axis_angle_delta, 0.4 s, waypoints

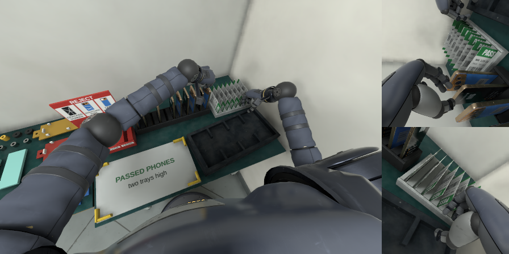R 483 -435 98, 0 0 -100, 99 16 0, 18, tips 15 24 124, 15 70 125, 6 43 75, -10 40 67, -21 39 60. L 601 -225 199, 54 4 -84, -6 100 1, 18, tips 15 -30 125, 24 -63 125, 7 -63 125, -10 -40 66, -21 -39 59. Base. Camera 115 -20 675, 50 -15 -85, -29 -96 0

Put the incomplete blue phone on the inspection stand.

right position: 0.0 0.0 0.0; gripper: 1.8; thumb: 0.0 0.0 0.0; index: 0.0 0.0 0.0; middle: 0.0 0.0 0.0; ring: 0.0 0.0 0.0; little: 0.0 0.0 -0.1
left position: 0.7 0.1 -1.7; rotation: -0.25 -0.66 -0.71 0.8; gripper: 1.8; thumb: 0.0 0.0 0.0; index: 0.0 0.0 0.0; middle: 0.0 0.0 0.0; ring: 0.0 0.0 0.0; little: 0.0 0.0 0.0
base: 0.0 0.0 0.0
